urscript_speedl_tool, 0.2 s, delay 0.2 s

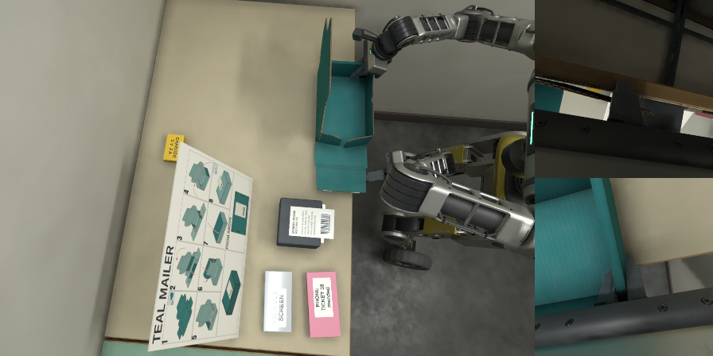R 280 986 612, -35 94 2, 6 0 100, 9. L 288 1014 283, -85 53 -4, 5 0 -100, 0. Base. Camera 1011, 1 96 27, 100 -1 0

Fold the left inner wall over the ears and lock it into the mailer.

speedl(in_tool([0.000, 0.000, 0.000, 0.00, 0.00, 0.00]), a=5) # right
rq_move(240) # right
speedl(in_tool([-0.108, -0.038, -0.050, 0.35, 0.05, 0.22]), a=5) # left
rq_move(255) # left
set_base([0.000, 0.000, 0.00])
